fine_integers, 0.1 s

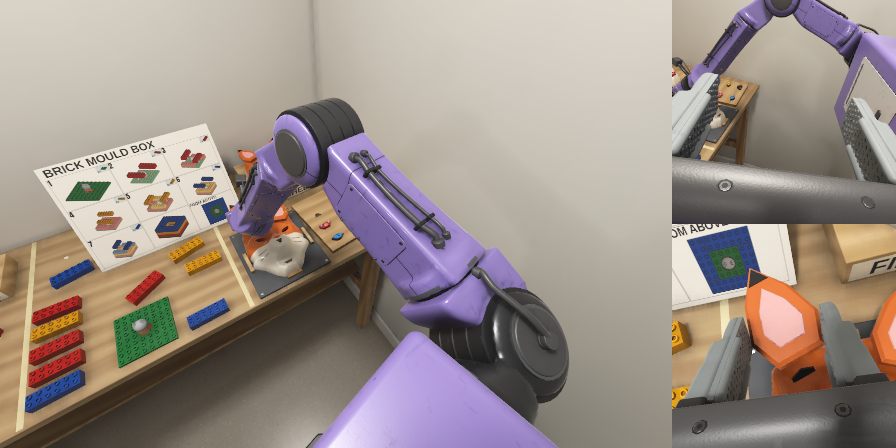R 702 -269 107, 75 -19 -63, -24 -97 0, 53. L 330 259 508, 0 -100 -7, -100 0 -1, 94. Base. Head -45 48. Camera 106 -55 700, 48 -47 -74, -70 -71 0
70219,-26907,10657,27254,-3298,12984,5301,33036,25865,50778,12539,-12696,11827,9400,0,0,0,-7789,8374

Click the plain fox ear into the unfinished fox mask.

69668,-26892,10144,27209,-3412,12960,4302,33037,25851,50786,12537,-12696,11830,9400,-1,0,2,-7782,8368
